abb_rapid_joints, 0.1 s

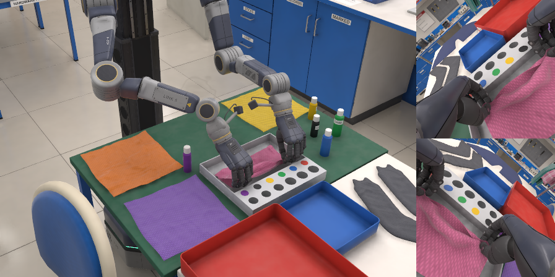R joints 20 61 -89 58 39 -45 47, 639 -66 36, 0 5 -100, 99 15 0, 0, tips 16 46 121, 21 59 125, 4 62 124, -13 58 122, -28 60 109. L joints -4 34 -5 61 5 -58 1, 638 117 35, 0 -5 -100, -99 14 0, 0, tips 15 -46 120, 21 -60 125, 4 -61 124, -12 -58 122, -28 -60 109. Torso joints 635. Base. Camera 1476 -794 958, -66 48 -57, 58 81 0
T_ROB_R: MoveAbsJ [19.6,60.7,-89.1,58.1,39.2,-44.7,47.2], vmax, fine, tool0;
T_ROB_R: g_MoveTo 0.0;
T_ROB_R: Set_thumb [15.5,45.9,120.7];
T_ROB_R: Set_index [20.7,59.4,124.6];
T_ROB_R: Set_middle [3.7,61.7,123.9];
T_ROB_R: Set_ring [-12.6,57.8,121.7];
T_ROB_R: Set_little [-28.0,59.7,109.4];
T_ROB_L: MoveAbsJ [-3.8,34.1,-5.0,61.0,5.5,-57.6,0.6], vmax, fine, tool0;
T_ROB_L: g_MoveTo 0.0;
T_ROB_L: Set_thumb [15.5,-46.4,120.3];
T_ROB_L: Set_index [21.1,-60.0,124.5];
T_ROB_L: Set_middle [3.8,-61.0,123.6];
T_ROB_L: Set_ring [-12.3,-57.9,121.6];
T_ROB_L: Set_little [-28.0,-59.6,109.2];
Set_torso [635.1];
Set_base [0.0,0.0,0.0];

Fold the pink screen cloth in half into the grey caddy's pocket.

T_ROB_R: Set_thumb [16.0,45.9,120.7];
T_ROB_R: Set_index [20.5,55.5,123.6];
T_ROB_R: Set_middle [3.7,62.2,123.8];
T_ROB_R: Set_ring [-12.6,59.7,121.7];
T_ROB_R: Set_little [-28.0,61.6,109.4];
T_ROB_L: Set_thumb [16.0,-45.4,121.3];
T_ROB_L: Set_index [21.1,-57.0,124.0];
T_ROB_L: Set_middle [3.8,-61.7,124.0];
T_ROB_L: Set_ring [-12.3,-59.9,121.6];
T_ROB_L: Set_little [-28.0,-61.6,109.3];
Set_base [-0.1,0.0,0.0];
